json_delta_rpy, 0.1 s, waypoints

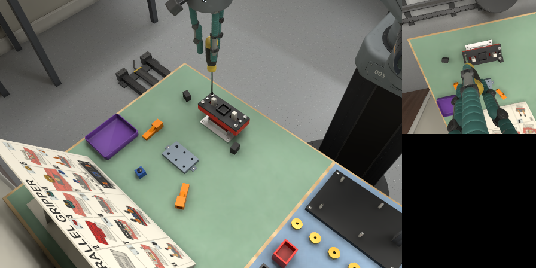R 365 -366 239, -1 0 -100, -52 85 0, 34. Base. Camera 840 80 809, -40 -41 -82, -69 72 -3

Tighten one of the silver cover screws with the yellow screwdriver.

{"arm": {"position": {"x": -0.4, "y": 2.3, "z": -2.2}, "rotation": {"roll": 0.1, "pitch": -0.5, "yaw": 25.5}, "grip": 0.18}, "base": {"forward": 0.0, "left": -0.6, "turn_left": 0.0}}
